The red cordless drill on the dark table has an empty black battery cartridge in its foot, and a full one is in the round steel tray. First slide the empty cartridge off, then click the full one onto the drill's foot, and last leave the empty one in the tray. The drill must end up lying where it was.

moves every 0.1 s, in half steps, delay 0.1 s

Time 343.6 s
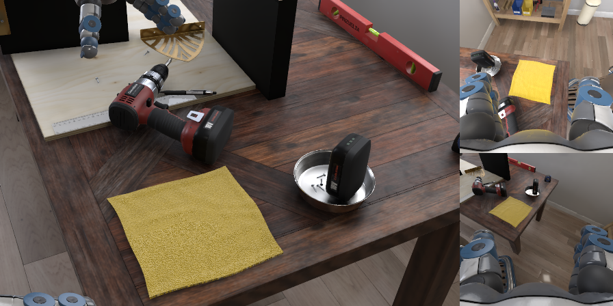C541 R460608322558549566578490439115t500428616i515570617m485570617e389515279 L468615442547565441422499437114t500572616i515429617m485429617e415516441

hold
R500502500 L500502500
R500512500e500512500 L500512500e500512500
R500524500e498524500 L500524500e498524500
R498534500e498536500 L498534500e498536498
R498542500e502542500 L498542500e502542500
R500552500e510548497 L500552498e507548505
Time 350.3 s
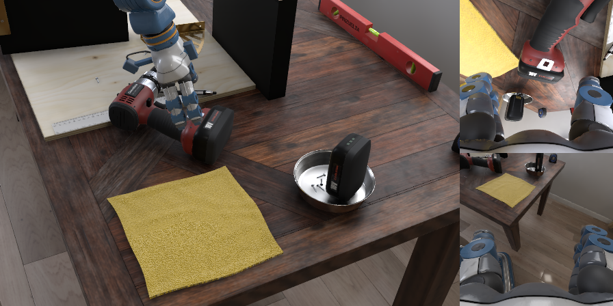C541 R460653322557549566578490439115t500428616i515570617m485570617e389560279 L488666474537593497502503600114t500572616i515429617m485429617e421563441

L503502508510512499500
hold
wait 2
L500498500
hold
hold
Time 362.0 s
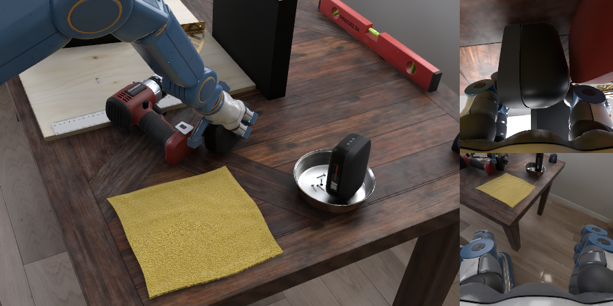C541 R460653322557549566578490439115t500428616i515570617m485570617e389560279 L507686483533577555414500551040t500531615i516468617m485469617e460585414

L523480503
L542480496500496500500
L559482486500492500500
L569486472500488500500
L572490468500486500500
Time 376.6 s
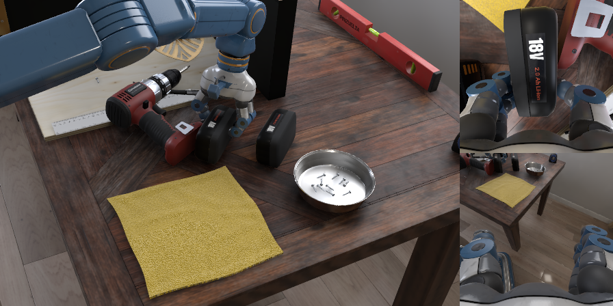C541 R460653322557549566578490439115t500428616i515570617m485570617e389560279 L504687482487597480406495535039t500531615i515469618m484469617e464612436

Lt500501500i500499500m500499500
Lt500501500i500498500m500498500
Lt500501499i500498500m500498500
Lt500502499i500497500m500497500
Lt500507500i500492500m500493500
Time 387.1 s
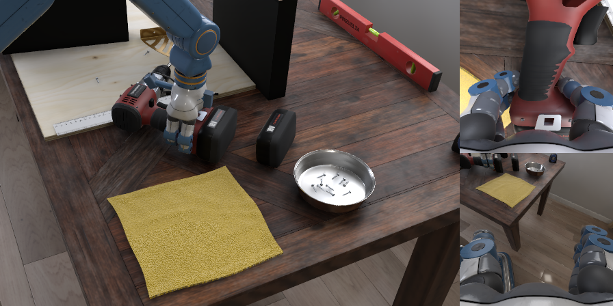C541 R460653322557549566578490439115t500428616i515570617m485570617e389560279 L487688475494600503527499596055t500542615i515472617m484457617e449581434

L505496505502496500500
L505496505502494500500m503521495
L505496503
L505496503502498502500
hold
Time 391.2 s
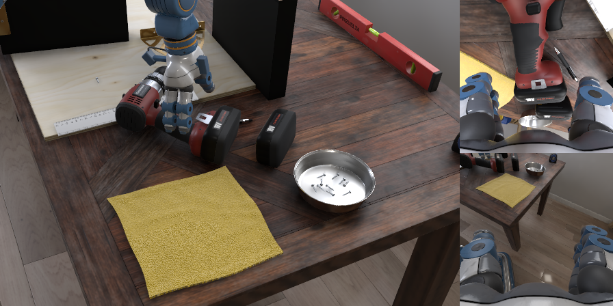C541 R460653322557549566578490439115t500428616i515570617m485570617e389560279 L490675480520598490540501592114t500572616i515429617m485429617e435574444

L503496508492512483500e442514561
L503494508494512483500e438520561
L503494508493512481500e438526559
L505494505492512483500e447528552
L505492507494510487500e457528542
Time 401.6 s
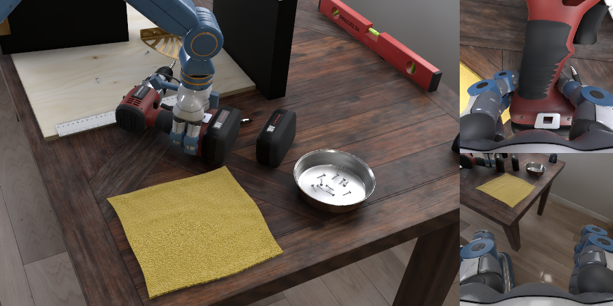C541 R460653322557549566578490439115t500428616i515570617m485570617e389560279 L489688475493600502525500597056t500542615i515470617m484456617e436585454

L494496503
L492496503
L488496504
L489496506
L489496506
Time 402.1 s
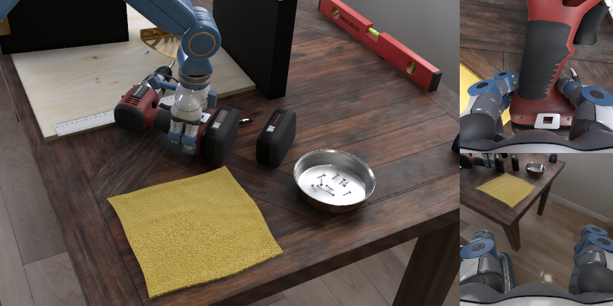C541 R460653322557549566578490439115t500428616i515570617m485570617e389560279 L488688475493600502525500597056t500542615i515470617m484456617e435585454

L491496505502498500500
hold
L494496503
Lm502522495
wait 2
L494498503t500487497i500511496m501512498
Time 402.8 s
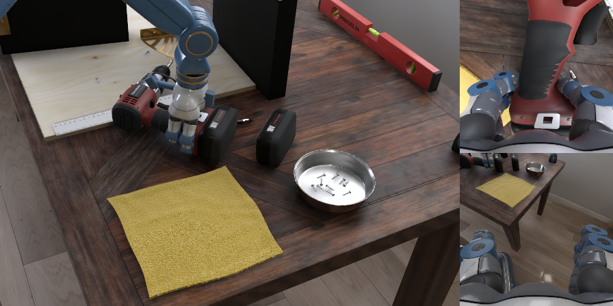C541 R460653322557549566578490439115t500428616i515570617m485570617e389560279 L487688475494600502525500597056t500542615i515471617m485456617e435584454

Lt500500499i500501500m500501500
Lt500501500i500499500m500499500
Lt500501500i500499500m500499500
Lt500501500i500498500m500498500
L498500502t500502500i500497500m500498500
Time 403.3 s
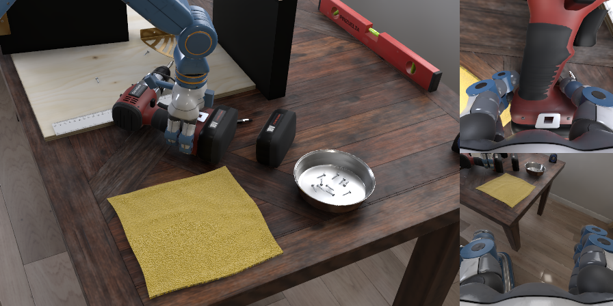C541 R460653322557549566578490439115t500428616i515570617m485570617e389560279 L487688476494600502524499597060t500544615i515469618m484454617e434584454

Lt500506500i500489500m500494500
Li500485499
Lt500503500i500487499m500497500
Lt500500501m500501500
Li501496500m500503500
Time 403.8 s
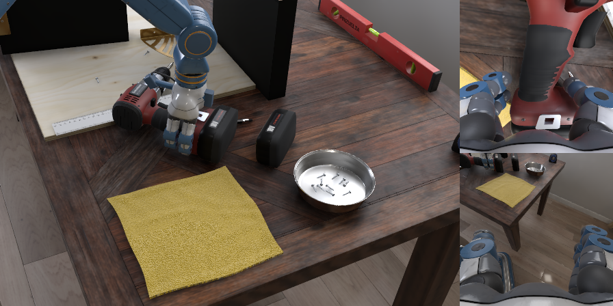C541 R460653322557549566578490439115t500428616i515570617m485570617e389560279 L487688476493600502524499597074t500549615i515456617m484449617e434584454

Lm500504500
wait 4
L498500500
hold
hold
L500500500
hold
L500498500t500503500i500497500m500497500
L500486500t500509500i500491500m500492500
L500472500t500514499i500486500m500486500
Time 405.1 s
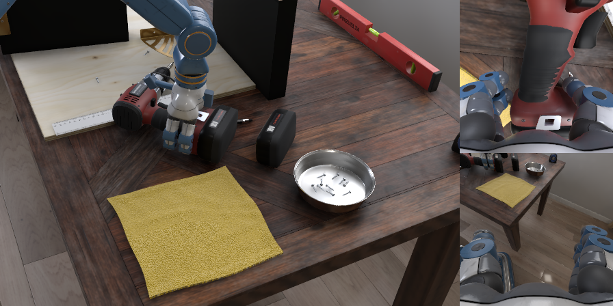C541 R460653322557549566578490439115t500428616i515570617m485570617e389560279 L486688476493600502524499597073t500548616i516453617m484453617e434584454

L500458500497502496500t500516499i500485500m500485500
L500450502497506492500t500517499i500484500m500485500
L503456506494510487500t500512500
L505472507491512481500m500494500
L505484509489514477500t500503500i500496500m500495500e464494519
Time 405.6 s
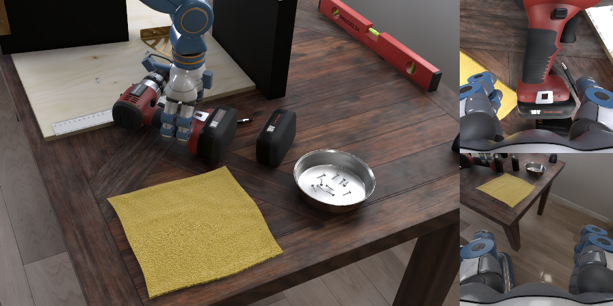C541 R460653322557549566578490439115t500428616i515570617m485570617e389560279 L487677476499600500528500596112t500569616i516434618m484434618e429578453

L505490509489516477500
L505492509489516477500
L507494507491514477500
L505494509490514475500
L505494509488514475500
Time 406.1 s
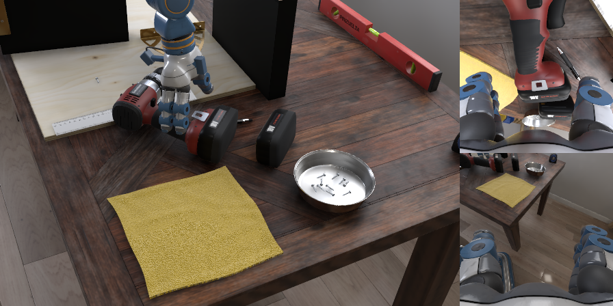C541 R460653322557549566578490439115t500428616i515570617m485570617e389560279 L489675479520597489542502591114t500572616i516429618m484429617e420577458

L505494509489514477500
L507494509491514477500e466522533
L505494507491512481500e466524531
L501496506494510487500e473522524
L502498502497506492500
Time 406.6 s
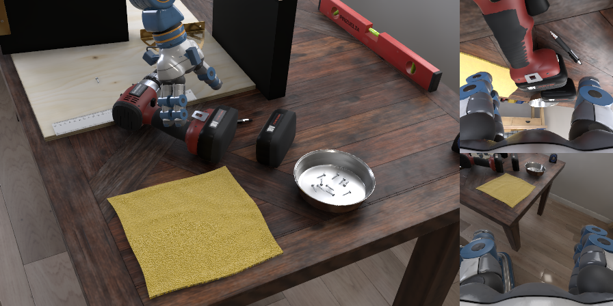C541 R460653322557549566578490439115t500428616i515570617m485570617e390560279 L490673481537590477554500584114t500572616i516430618m484429617e411582466

L502498502497502496500
hold
hold
hold
hold
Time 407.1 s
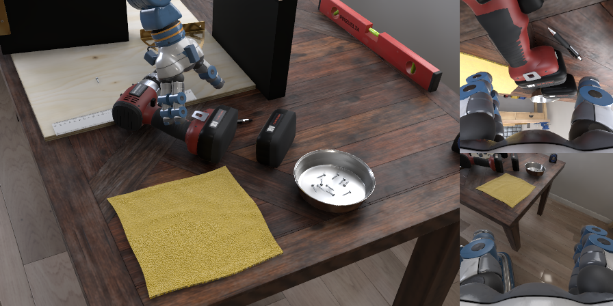C541 R460653322557549566578490439115t500428616i515570617m485570617e389560279 L490673482540588474556499583114t500572616i516430618m484429617e409584468

hold
L504508499e497512510
L508518497498500500500e500524516
L512526496496498503500e504532518
L513528494494498503500e507536519
L511526494496500503500e506532517
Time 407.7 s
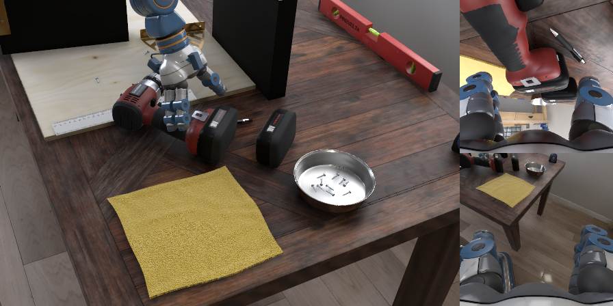C541 R460653322558549566578490439115t500428616i515570617m485570617e389560279 L492677481539588472555502583114t500572616i516430618m484429617e410588470

L511526492e508526511
L511524492
L509520495
L505516495
L505512495
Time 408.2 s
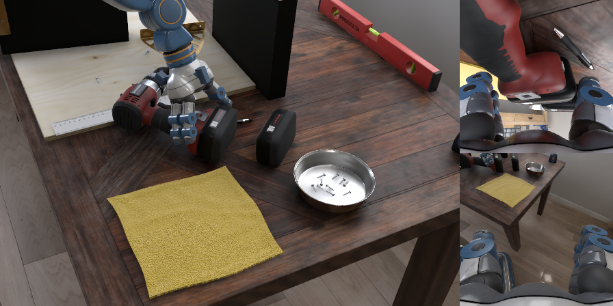C541 R460653322558549566578490439115t500428616i515570617m485570617e389560279 L495684479538588471555503583114t500572616i516430618m484429617e412595473

L504506497
hold
L500502498498500500500
hold
hold
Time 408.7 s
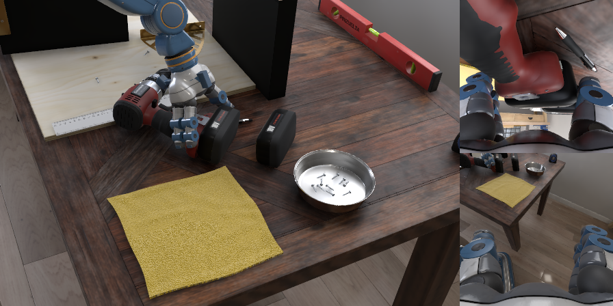C541 R460653322557549566578490439115t500428616i515570617m485570617e389560279 L496685479538588471555504583114t500572615i516430618m484429617e413597474

hold
hold
hold
hold
Lt500496501i500505500m500505500
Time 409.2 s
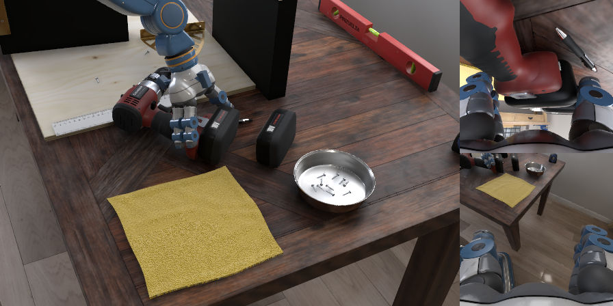C541 R460653322557549566578490439115t500428616i515570617m485570617e389560279 L496685479538588471555504583114t500572616i516430618m484429617e413597474

Lt500489501i500510500m500511500
Lt500488500i500511499m500511499
Lt500496500i500502500m500504500
Lt500499502i500500502m501499502
Lt500490505i501508504m501507504
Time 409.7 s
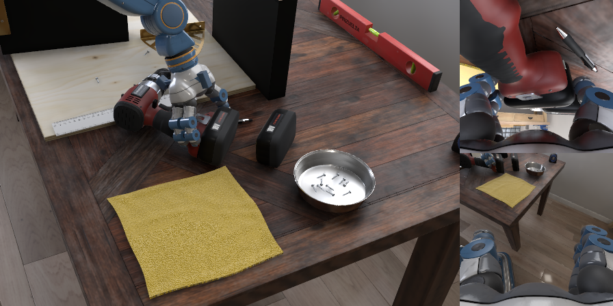C541 R460653322557549566578490439115t500428616i515570617m485570617e389560279 L496685479538588471555504583103t500563616i515438618m484438617e413597474

Lt500475503i500523502m501522502
Lt500470499i500525500m500525500
Li500521499m500521499
Li500518499m501517499
L496496501500500498500t500481497i501520499m501518499
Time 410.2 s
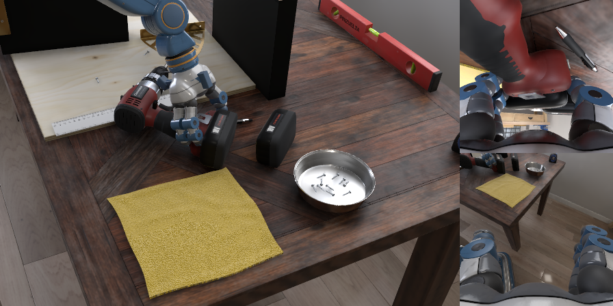C541 R460653322557549566578490439115t500428616i515570617m485570617e389560279 L496685479538588471555504583083t500551619i515445620m484445620e413597474

L494492501499500496500t500481497i500521498m501519498
L492490501499500494500t500482494i499522495m500517496e479502507
L492488499499500494500t500480491i499524492m500521493e475506510
L494492499497502496500t500484494i500520495m500517495
L494498499500502500500t500493498i501511498m499509498
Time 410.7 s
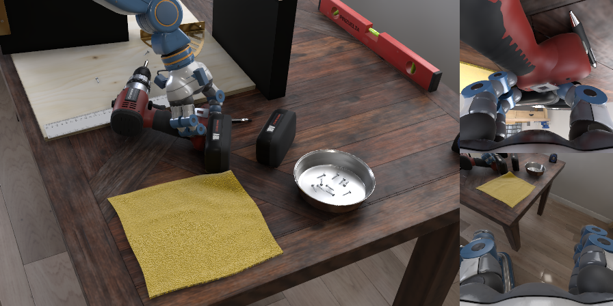C541 R460653322557549566578490439115t500428616i515570617m485570617e389560279 L495683479541586470556502583038t500529614i514467616m485469616e409597475

L496504499503502504500t500500501i501505500m499500501
L496506499t500503502i501503500m499496502
L498508500501500504500i502501500
L498508500501500504500i502501500m500498501
L498506500503502504500m500499501
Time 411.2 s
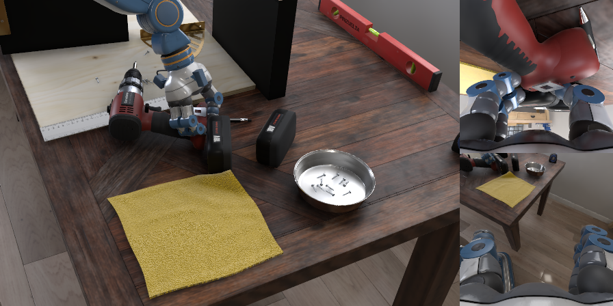C541 R460653322558549566578490439115t500428616i515570617m485570617e389560279 L494684478538587469557504582036t500529615i513470617m485472616e410597475

Li502500501m500499501
L498504502500500500500t500501501
hold
Lm500499500
Li502500500
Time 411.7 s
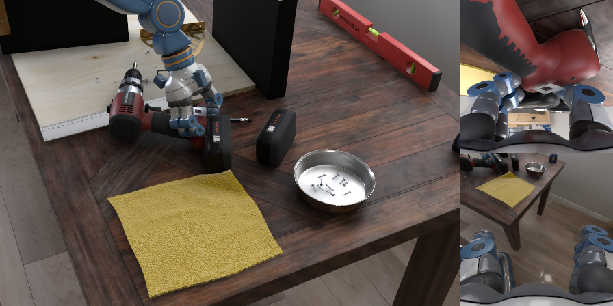C541 R460653322558549566578490439115t500428616i515570617m485570617e389560279 L494684478537588470558504581038t500531616i513470617m485470617e410597475

Lt500499499i501500500m500501500
Lt500500499i500499500m500499500
Lt500501499i500498500m500498500
Lt500503500i501497500m500497500
Lt500504500i501496500m500496500
Lt500510501i502490501m500491500
Lt500510501i503488501
Li503488500m500493500
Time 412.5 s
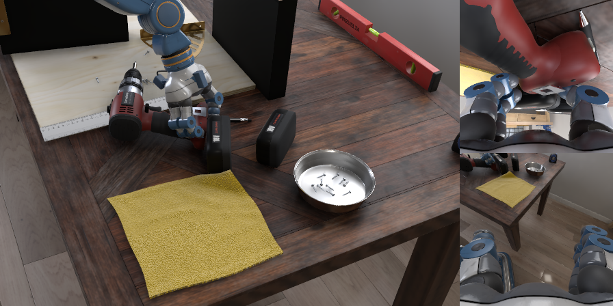C541 R460653322557549566578490439115t500428616i515570617m485570617e389560279 L494685478537588470558504581049t500536615i512465617m485465617e410598475

Lt500504500i502495500
Li501500500
hold
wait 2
L498486500
L494470503
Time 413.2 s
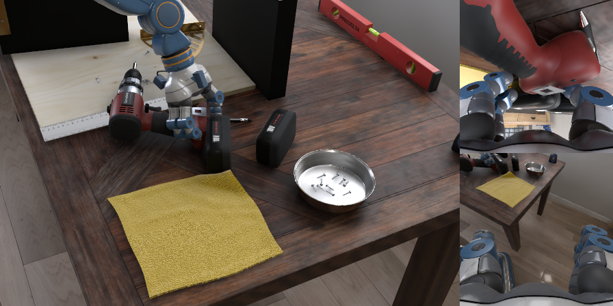C541 R460653322557549566578490439115t500428616i515570617m485570617e389560279 L494685478537588470558504581060t500542616i515459617m485460617e410598475

L493456505
L491452507500498502500
L493460505503490510500
L492474503506480517500t500503500i500497500m500497500
L494486501507474523500t500509500i500492500m500491500
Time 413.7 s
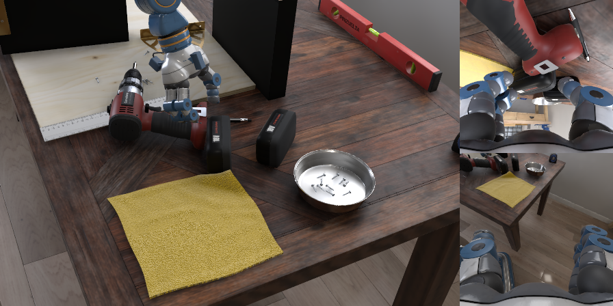C541 R460653322558549566578490439115t500428616i515570617m485570617e389560279 L492674480536589472555504584060t500542616i515459617m485460617e409590471

L494496503508472525500t500510500i500490500m500490500
L494502503509472523500
L494502501509472523500
L496500501507472523500
L496500501508474525500
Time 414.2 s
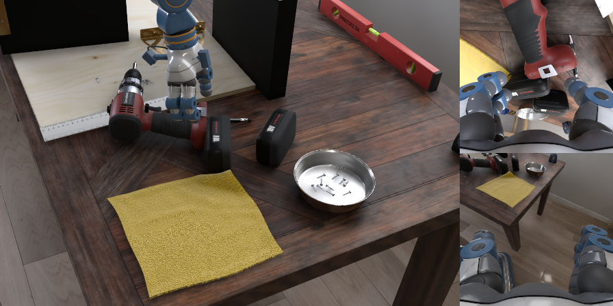C541 R460653322558549566578490439115t500428616i515570617m485570617e389560279 L491673480520597486530507595078t500551616i515450617m485451617e417582463

L496504501510474525500
L496502501510472525500
L496502501510472525500
L496502501509474523500
L496502501507478519500
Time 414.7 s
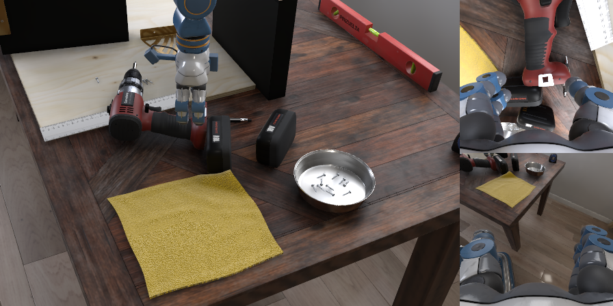C541 R460653322558549566578490439115t500428616i515570617m485570617e389560279 L490674480499600497503503600079t500552616i515449617m485450617e426582459

L496500501504484514500
L498500500503492508500
L498502500501496504500
L500500500
L500500500500500500500
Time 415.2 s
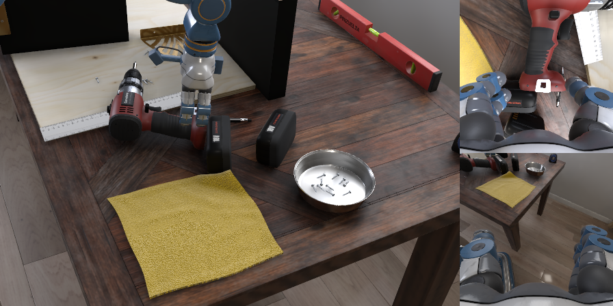C541 R460653322558549566578490439115t500428616i515570617m485570617e389560279 L489674480488599500489499599079t500552616i515449617m485450617e431584458

hold
hold
hold
L498512500
L494528499502498498500
L494540499
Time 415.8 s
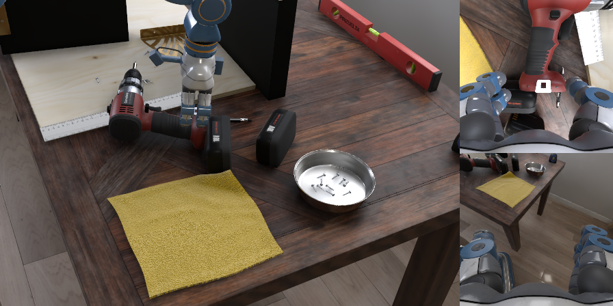C541 R460653322557549566578490439115t500428616i515570617m485570617e389560279 L489675480488599500489499599079t500552616i515449617m485450617e431585458

L494542499
L494542499502500500500
L494538499t500497500i500503500m500503500
L496530499i500502500m500502500
L498522500t500491500i500507500m500507500
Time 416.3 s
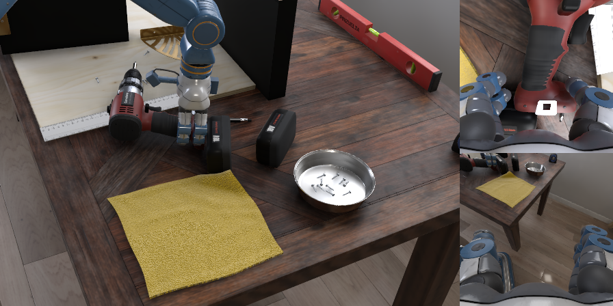C541 R460653322557549566578490439115t500428616i515570617m485570617e389560279 L487686480489599501488497599079t500552616i515450617m485450617e433589459

L498512502t500498500i500501500m500501500
Lt500493500i500506500m500506500
Lt500502500i501500500m500499500
Lt500497500i500503500m500503500
Lt500499500i500505500m500505500
Lt500499500i500505500
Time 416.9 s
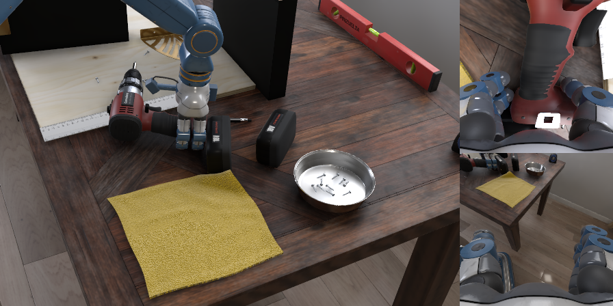C541 R460653322557549566578490439115t500428616i515570617m485570617e389560279 L487690480489599501488497599069t500546616i515455617m485454617e433590460

Li500505500m501500500
Li500505500m500499500
Li500505500
Li500505500
Li500505500
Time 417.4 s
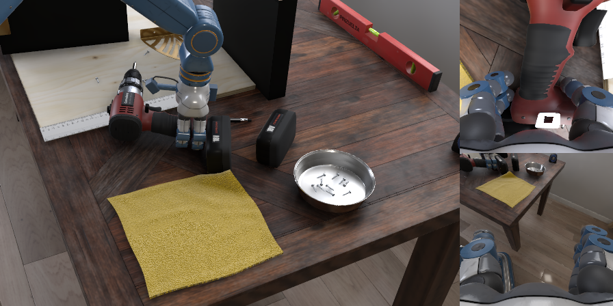C541 R460653322557549566578490439115t500428616i515570617m485570617e389560279 L487690480489599501489497599065t500545616i515461617m485455617e433590460

Li500505500
Li500505500
Li500505500
Li500505500
Li500505500
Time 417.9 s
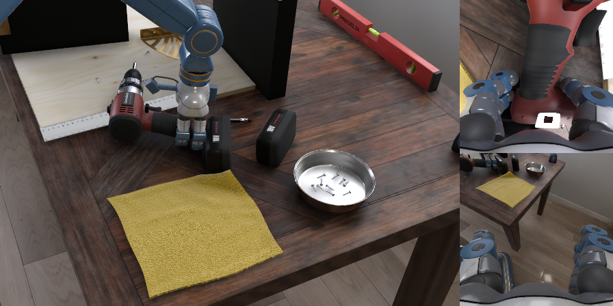C541 R460653322557549566578490439115t500428616i515570617m485570617e389560279 L487690480489599501488497599062t500545616i515467617m485455617e433590460

Li500505500
Li500501500
Lt500490498i500507497m500508499
Lt500480495i500514494m500516497
Lt500474492i500519491m500521495
hold
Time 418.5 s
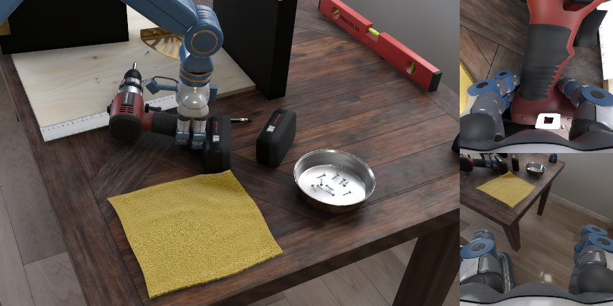C541 R460653322557549566578490439115t500428616i515570617m485570617e389560279 L487690480489599501488498599056t500543615i515471617m485457617e433590460

Lt500475492i500520491m500521495
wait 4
L500496498
hold
hold
L500496500
hold
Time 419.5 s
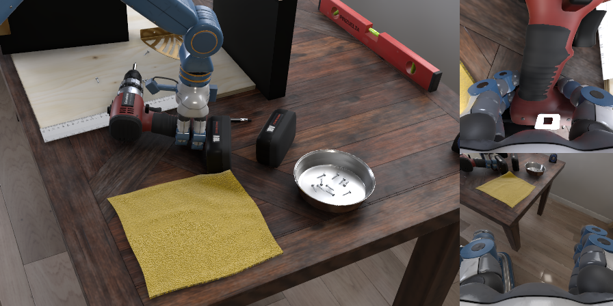C541 R460653322557549566578490439115t500428616i515570617m485570617e389560279 L487690480489599501489498599055t500542615i515471617m485457617e433590460

L500496500
L497494496500506500500
L494492489500514500500
L490492483500524500500
L487492482502532500500
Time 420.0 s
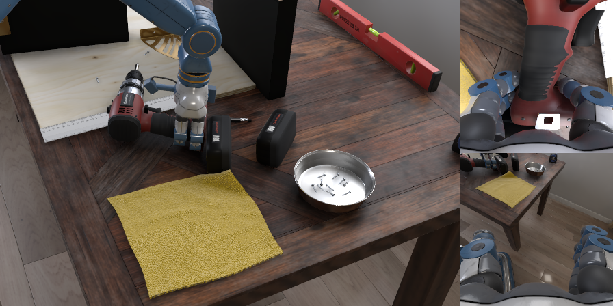C541 R460653322557549566578490439115t500428616i515570617m485570617e389560279 L486689478489599501496498600054t500542615i514471617m484457617e433589460

L484494484502536500500
L482496488500540500500i504522490
L479496491500540500500
L477498491502538500500
L477498491502534500500e482486502
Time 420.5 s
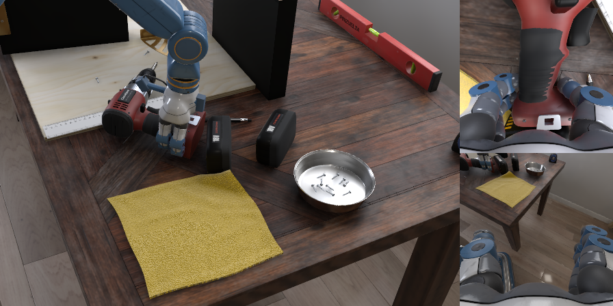C541 R460653322557549566578490439115t500428616i515570617m485570617e389560279 L482689474491599504528498596053t500541615i512470617m483459617e429585459

L479498491502530500500
L479498491502528500500
L479498491500526500500
L481500493502520502500
L485502494502514502500i505522490m501518496
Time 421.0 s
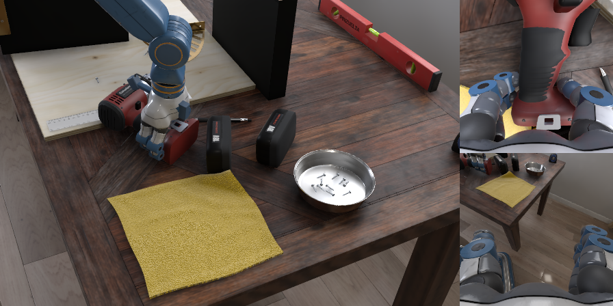C541 R460653322557549566578490439115t500428616i515570617m485570617e390560279 L476689471492599507552498585053t500541615i513471617m484459617e425581459

L492500497502508502500
hold
hold
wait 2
L496498499500504500500
L494496497500506500500
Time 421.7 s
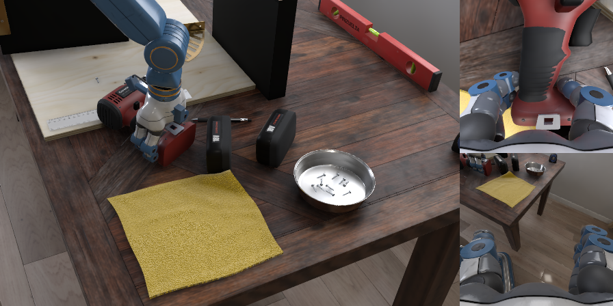C541 R460653322557549566578490439115t500428616i515570617m485570617e389560279 L474689470491599508556498583053t500541615i513471617m485459617e425580458

L492496497502508500500i506522490m499519496
L490498497502510500500
L492498497500510498500
L494498497500508498500
hold
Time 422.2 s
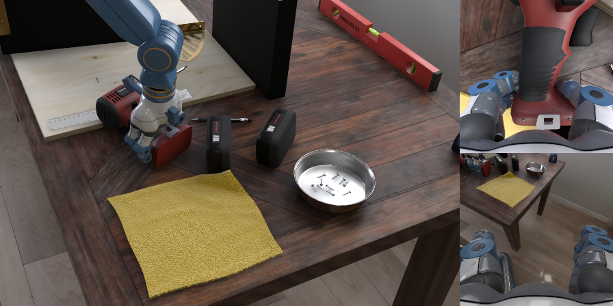C541 R460653322557549566578490439115t500428616i515570617m485570617e389560279 L472689469492599509562498579053t500541615i514471617m485459617e424579458

hold
L500496500
hold
Lt500482495i502517493m499515497
Lt500494499i501506498m500505499
L500498500t500501500i500499500m500499500
Lt500501500
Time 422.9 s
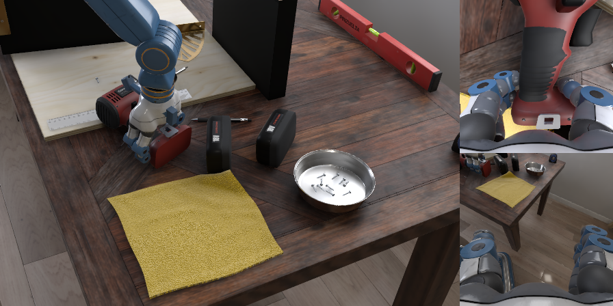C541 R460653322557549566578490439115t500428616i515570617m485570617e389560279 L472689469492599509562498578055t500542616i514471617m485459617e424579458

Lt500501500i500498500m500498500
Lt500501500i500498500m500498500
Lt500505500i500493500m500494500
Lt500507500i501487500m500494500
Lt500507500i501487500m500496500
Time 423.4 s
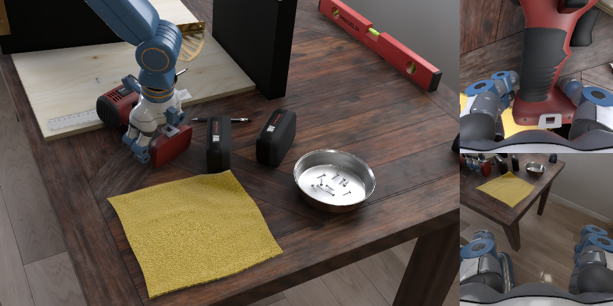C541 R460653322557549566578490439115t500428616i515570617m485570617e389560279 L472689469492599509563498578062t500546616i514466618m485455617e424578457

Lt500502500m500499500
Lt500498500m500502500
hold
hold
hold
hold
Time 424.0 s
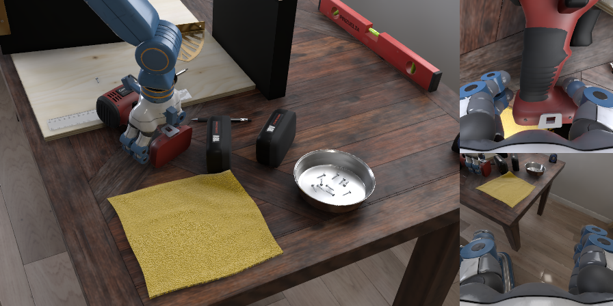C541 R460653322557549566578490439115t500428616i515570617m485570617e389560279 L472689469492599509563498578070t500548616i515455618m485454617e424578457

hold
hold
L498502500
hold
L500500500
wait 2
L500482500
L500464500
L502448500500494500500
